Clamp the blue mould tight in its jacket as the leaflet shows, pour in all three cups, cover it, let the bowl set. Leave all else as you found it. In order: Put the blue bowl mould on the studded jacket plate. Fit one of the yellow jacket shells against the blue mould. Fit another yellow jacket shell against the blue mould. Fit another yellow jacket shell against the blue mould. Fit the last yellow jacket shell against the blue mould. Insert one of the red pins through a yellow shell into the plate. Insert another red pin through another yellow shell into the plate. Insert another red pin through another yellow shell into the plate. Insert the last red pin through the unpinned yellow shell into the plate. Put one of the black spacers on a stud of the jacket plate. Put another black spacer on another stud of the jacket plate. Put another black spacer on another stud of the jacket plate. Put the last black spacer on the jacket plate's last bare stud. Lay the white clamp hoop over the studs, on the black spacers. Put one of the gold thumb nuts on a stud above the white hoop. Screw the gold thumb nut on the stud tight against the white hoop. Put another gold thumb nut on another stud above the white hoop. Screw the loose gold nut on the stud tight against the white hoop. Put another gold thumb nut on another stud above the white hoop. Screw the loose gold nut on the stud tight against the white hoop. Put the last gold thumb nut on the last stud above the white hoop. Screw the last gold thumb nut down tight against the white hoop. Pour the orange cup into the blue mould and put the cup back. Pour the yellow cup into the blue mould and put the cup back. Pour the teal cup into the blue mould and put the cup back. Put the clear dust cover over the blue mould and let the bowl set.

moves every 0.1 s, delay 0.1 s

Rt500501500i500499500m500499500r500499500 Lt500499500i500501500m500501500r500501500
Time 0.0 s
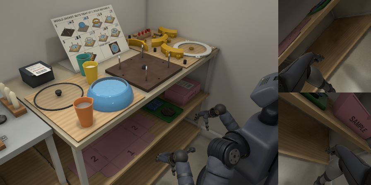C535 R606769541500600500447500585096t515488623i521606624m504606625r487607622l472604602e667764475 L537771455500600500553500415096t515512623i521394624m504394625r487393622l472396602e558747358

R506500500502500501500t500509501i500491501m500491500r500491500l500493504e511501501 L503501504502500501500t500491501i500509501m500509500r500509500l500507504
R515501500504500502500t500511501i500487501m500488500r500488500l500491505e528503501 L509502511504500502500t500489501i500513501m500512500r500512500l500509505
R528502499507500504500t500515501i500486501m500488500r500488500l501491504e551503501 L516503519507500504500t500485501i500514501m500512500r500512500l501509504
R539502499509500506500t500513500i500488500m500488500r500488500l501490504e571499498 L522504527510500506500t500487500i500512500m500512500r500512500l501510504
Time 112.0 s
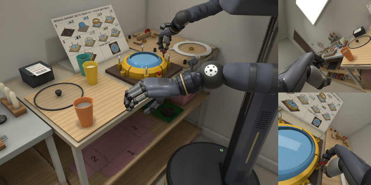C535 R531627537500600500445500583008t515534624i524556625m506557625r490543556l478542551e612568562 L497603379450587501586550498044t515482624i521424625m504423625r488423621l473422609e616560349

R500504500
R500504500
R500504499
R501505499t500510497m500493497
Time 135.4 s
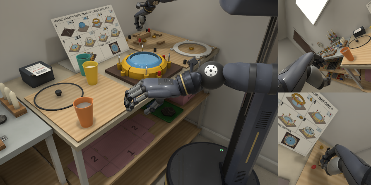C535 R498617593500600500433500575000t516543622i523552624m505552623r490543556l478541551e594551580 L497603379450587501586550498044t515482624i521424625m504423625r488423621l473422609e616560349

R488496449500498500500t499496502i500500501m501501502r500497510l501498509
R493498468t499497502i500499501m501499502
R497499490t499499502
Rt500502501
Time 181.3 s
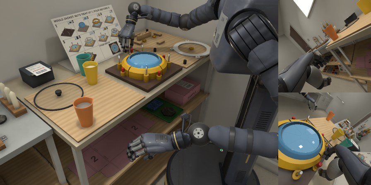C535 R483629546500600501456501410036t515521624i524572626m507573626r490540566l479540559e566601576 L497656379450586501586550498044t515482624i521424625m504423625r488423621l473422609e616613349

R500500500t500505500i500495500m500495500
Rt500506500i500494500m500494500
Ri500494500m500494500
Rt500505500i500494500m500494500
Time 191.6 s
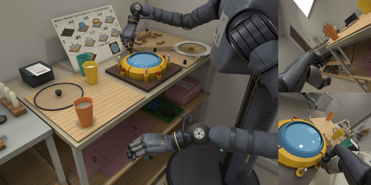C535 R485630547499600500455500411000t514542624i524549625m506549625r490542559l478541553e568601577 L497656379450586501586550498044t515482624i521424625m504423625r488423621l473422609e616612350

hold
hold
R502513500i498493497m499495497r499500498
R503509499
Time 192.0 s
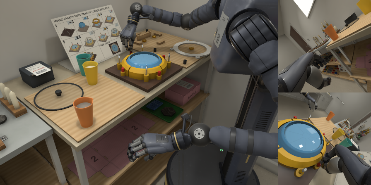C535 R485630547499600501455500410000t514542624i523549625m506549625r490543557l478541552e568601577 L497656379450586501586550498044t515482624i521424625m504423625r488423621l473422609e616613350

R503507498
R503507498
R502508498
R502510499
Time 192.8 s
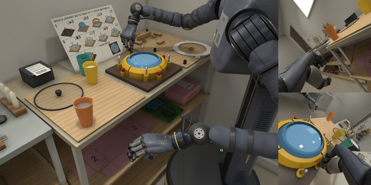C535 R485630546499600500455500411000t513541624i523546624m505548625r489542556l478541552e569601577 L497656379450586501586550498044t515482624i521424625m504423625r488423621l473422609e616612349

R499518502
R500519502r500499502l501499502
hold
Rr500499502l501499502
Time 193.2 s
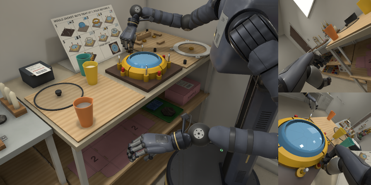C535 R485633547500600500456500410000t513540624i523546624m505548625r490542558l478541553e569602576 L497656379450586501586550498044t515482624i521424625m504423625r488423621l473422609e616613350

hold
hold
R501496501
R501484501
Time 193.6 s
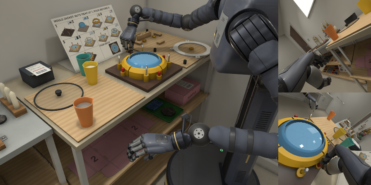C535 R485633547500600500456500410000t513540624i523546624m505548625r490541559l479540554e569602576 L497656379450586501586550498044t515482624i521424625m504423625r488423621l473422609e616613349

R500468501t502509498i500501500
R500459501t502510498
R500457504t502511497i500500499m500497498r500501499l500501499
R499460510500501500500t502509497i500500499m500498498
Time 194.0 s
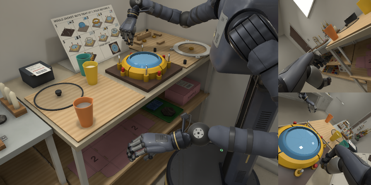C535 R485619547500600500456500410000t514541624i523547624m505549625r490541559l478540554e567598578 L497656379450586501586550498044t515482624i521424625m504423625r488423621l473422609e616612349

R498468518500506500500t502503498i501505501m501503499r500500501l500500501
R498478523500512500500t501491500i502514502m501512501r500498503l501498503
R499487528500516500500t501484500i502521502m501518501r500499503l500499503
R499492533500518500500t501484501i500518500m500516501
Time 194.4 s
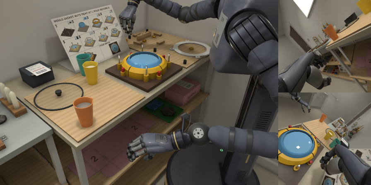C535 R485606556500600501445501417002t515538624i524554626m506556625r490541561l478539555e565592580 L497656379450587501586550498044t515482624i521424625m504423625r488423621l473422609e616612349

R498496536500518500500i499511499r500500502l500500502
R497499538500518500500r500500502
R497499539500518500500t500498500r500500502l501500502
R498499539500518500500r500500502l501500502
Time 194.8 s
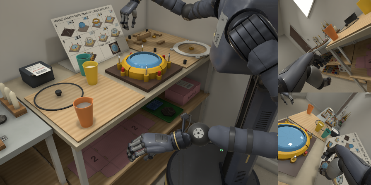C535 R484604572500600500424500435029t515525624i524569626m506569625r490541563l478539558e571588584 L497656379450587501586550498044t515482624i521424625m504423625r488423621l473422609e616612349

R498499539501518500500r500500502
R497499539501518500500
R497499539500519500500
R498499539500519501500
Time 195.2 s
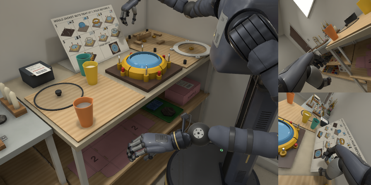C535 R483604589501600500409501458030t515524624i524569626m506569625r490541565l479539559e574586586 L497656379450586501586550498044t515482624i521424625m504423625r488423621l473422609e616612349

R498499539501518501500
R498499539501518500500
R497498538500518500500
R497499538500518500500
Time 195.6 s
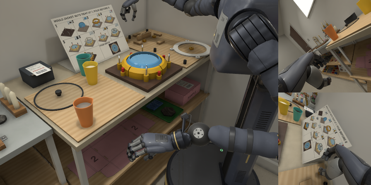C535 R482604606500600500401500485030t515524624i524569626m506569625r490541565l479539559e574583586 L497656379450586501586550498044t515482624i521424625m504423625r488423621l473422609e616612349

R498501537501518500500
R498503535501518500500
R498506531501518500500
R498509528501518500500
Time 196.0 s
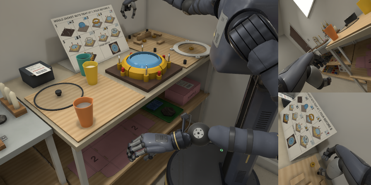C535 R481604622500600500401500512030t515524624i524569626m506569625r490541565l479539559e571581586 L497656379450586501586550498044t515482624i521424625m504423625r488423621l473422609e616613349

R498511524500518500500
R498514522500516500500
R498522521501509500500
R498529520
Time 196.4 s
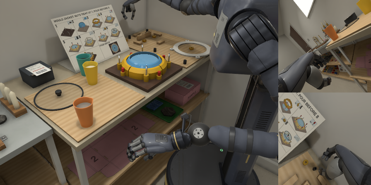C535 R480610633500600499407501536030t515524624i524569626m506569625r490541565l479539559e568581585 L497656379450587501586550498044t515482624i521424625m504423625r488423621l473422609e616613349

R499534516
R500536510
R500533504
R500525502
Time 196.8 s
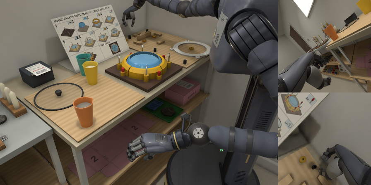C535 R480625639500600500407501537030t515524624i524569626m506569625r490541565l479539559e565584583 L497656379450587501586550498044t515482624i521424625m504423625r488423621l473422609e616613349

R500514500
hold
hold
hold
R500500500500501500500
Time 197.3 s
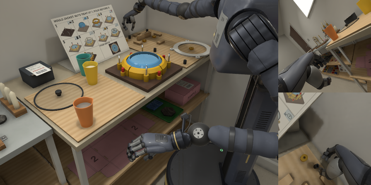C535 R480630639500600500407500537030t515524624i524569626m506569625r490541565l479539559e564586582 L497656379450587501586550498044t515482624i521424625m504423625r488423621l473422609e616612349

hold
hold
R501508500
R501516500
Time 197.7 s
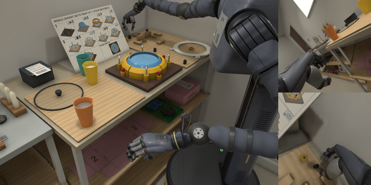C535 R480630639500600500407500538030t515524624i524569626m506569625r490541565l479539559e564586582 L497656379450587501586550498044t515482624i521424625m504423625r488423621l473422609e616613349

R500522499
R500523500t500504500i500495500m500495500
R500520500t500505500
R500514500t500505500i500494500m500495500
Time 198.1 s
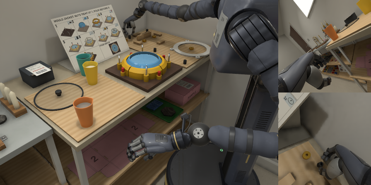C535 R480639639500600500407500537028t515525624i524568626m506568625r490541565l479539559e563589581 L497656379450587501586550498044t515482624i521424625m504423625r488423621l473422609e616613349

R500507499t500504500i500494500m500495500
Rt500504500i500494500m500495500
Rt500504500i500494500m500495500
Rt500504500i500494500m500494500
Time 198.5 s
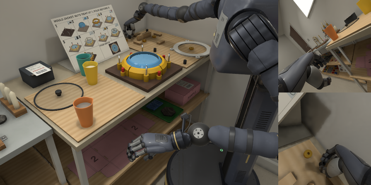C535 R480643639500600500407500537014t515531624i524559626m506561626r490541565l479539559e563590580 L497656379450587501586550498044t515482624i521424625m504423625r488423621l473422609e616613349

R500500500t499500500m500497500
Rt500506498i499498498m500498498
Rt501512496i499497498m500497497r500500498l500500498
Rt502516495i499496498m500495497r500500497l501500497
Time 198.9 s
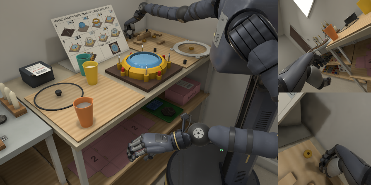C535 R480643639500600500407500537011t515531625i524556625m506559625r490541565l479539559e563590580 L497656379450587501586550498044t515482624i521424625m504423625r488423621l473422609e616613349

Rt502513496
Ri499494498r500500497l501501497
R500498500m499493497r500500497
R500488500l500500498e504494505
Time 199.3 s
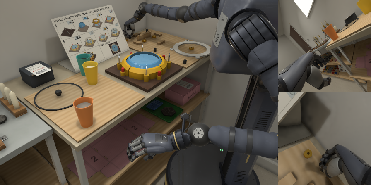C535 R480643639500600500407500537010t516534624i524557625m507559625r490541562l479540556e563590580 L497656379450587501586550498044t515482624i521424625m504423625r488423621l473422609e616613349

R500475500r500501497l500500498
R500464498
R500458494i498494498r500501497l500501498
R500457491
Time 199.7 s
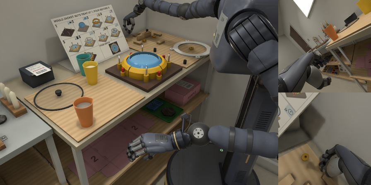C535 R480633638500600500407500538010t516534624i524557625m506559625r490541559l479540553e565587582 L497656379450587501586550498044t515482624i521424625m504423625r488423621l473422609e616613349

R499458487
R499461481500499500500r500501498l500501499
R498465476499497500500
R498470472499490500500
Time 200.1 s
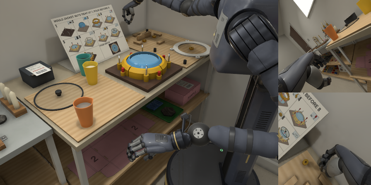C535 R480613631500600501407500537010t516533624i523557625m506559625r490542556l478541552e569583585 L497656379450587501586550498044t515482624i521424625m504423625r488423621l473422609e616613349

R498474469500484500500
R498479465500482500500
R497482461499481500500
R497486456499481500500
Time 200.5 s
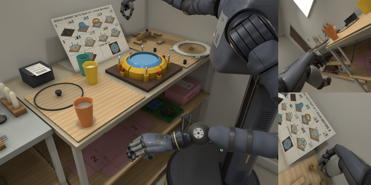C535 R479602617500600500401500514010t516533624i523557625m506559625r490543556l478542551e571581586 L497656379450587501586550498044t515482624i521424625m504423625r488423621l473422609e616613349

R496489453500481500500
R496492450500481500500
R496493447499481500500
R497494447499481500500e493502497
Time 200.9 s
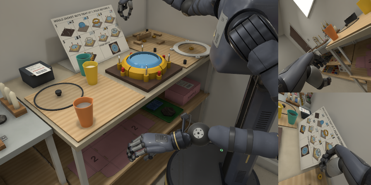C535 R477598596500600501401500485010t516533624i523557625m506559625r490543556l478542551e570583586 L497656379450587501586550498044t515482624i521424625m504423625r488423621l473422609e616613349

R496494447499481500500
R496494447499482500500
R496494446500482499500
R496494446500481499500
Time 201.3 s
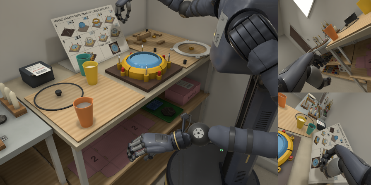C535 R475595572500600500409500458010t516533624i523557625m506559625r490543556l478542551e566584583 L497656379450587501586550498044t515482624i521424625m504423625r488423621l473422609e616612350

R496494447499481500500
R496494447499481500500t500511497
R497494447500481500500
R497496450500481500500
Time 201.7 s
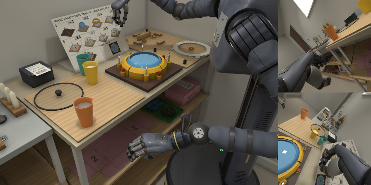C535 R473592549500600500425500434010t515533624i523557625m506559625r490543556l478542551e556586578 L497656379450587501586550498044t515482624i521424625m504423625r488423621l473422609e616612350

R497500453499482500500
R497506459499482500500
R497511465500482500500
R498515471500487500500
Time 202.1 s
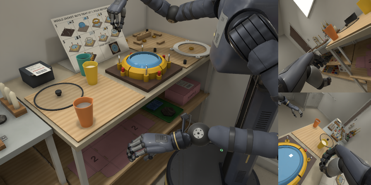C535 R472594529500600500446500416010t515533624i523557625m506559625r490543556l478542551e546588571 L497656379450587501586550498044t515482624i521424625m504423625r488423621l473422609e616612350

R498519477499493500500
R499523483
R499526487
R500529491
